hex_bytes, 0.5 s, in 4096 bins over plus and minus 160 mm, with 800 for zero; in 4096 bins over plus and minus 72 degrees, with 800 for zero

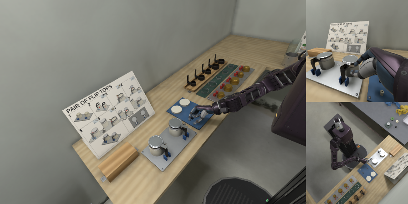R 127 610 533, -64 67 -38, -67 -24 70, 6, tips 12 26 105, 13 52 105, 5 36 62, -8 34 55, -18 33 49. Base. Camera 1512, -8 65 75, 99 12 0

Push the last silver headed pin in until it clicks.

7FA81F8AD800800800ED0800800800800800800800800800800800800800800800800800800
